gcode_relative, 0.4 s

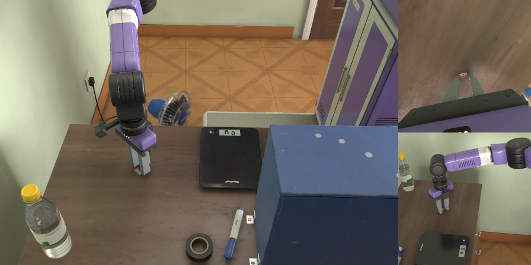R 541 612 778, 0 0 -100, 71 -70 0, 28. Camera 375 1255 1563, 1 -70 -71, -100 -2 0

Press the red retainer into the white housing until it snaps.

G91 G1 X2.8 Y3.5 Z4.1 A0.0 B0.0 C-37.4 S27.8
